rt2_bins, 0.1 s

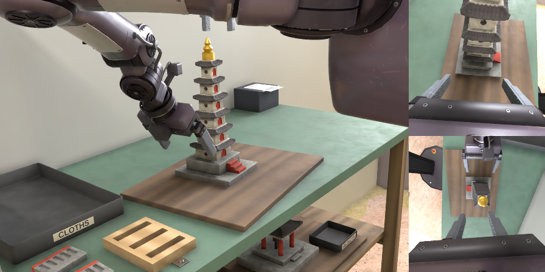R 517 -30 1163, 0 0 -100, 93 38 0, 48. L 500 87 923, 15 -56 -82, -96 -28 1, 110. Base. Camera -252 654 1249, 74 -60 -31, -64 -76 -5

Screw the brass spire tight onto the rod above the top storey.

0 124 115 128 128 128 128 144 126 134 131 128 128 128 1 128 128 128
